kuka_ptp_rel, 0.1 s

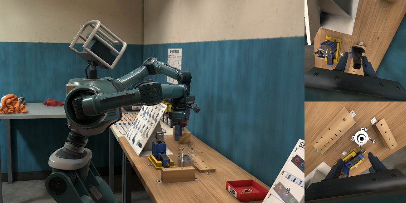R joints 106 24 -99 98 -76 85 -99, 440 -56 160, 0 1 -100, -15 -99 -1, 76. L joints 125 32 -117 97 118 -81 -16, 461 146 208, 0 1 -100, 95 31 0, 42. Torso joints 356. Base. Camera 433 -1677 548, -7 99 -14, 100 7 2

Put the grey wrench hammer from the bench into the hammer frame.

R: PTP_REL {A1 -0.81, A2 1.09, A3 0.13, A4 -1.45, A5 -0.51, A6 0.40, A7 -9.18}
L: PTP_REL {A1 0.36, A2 -1.32, A3 0.74, A4 2.51, A5 0.35, A6 1.07, A7 3.53}
L: GRIP(31.6)
